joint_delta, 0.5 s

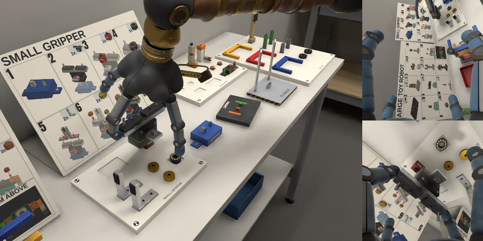R joints 23 76 -87 96 59 -86 -22, 759 20 980, 33 3 -94, -7 100 1, 125, tips 0 -74 179, 118 0 176, 1 70 179, -118 0 176. L joints 80 55 -50 99 102 -89 33, 658 498 1186, 51 -70 -50, -86 -48 -19, 195, tips 0 110 179, 110 0 179, 0 -110 179, -110 0 179. Torso joints 356. Camera 296 391 1387, 55 -60 -58, -75 -67 -1

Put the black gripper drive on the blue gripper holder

R656494477630506494473485t500533493i497500501m499455487r503500501 L500500500499500500499500
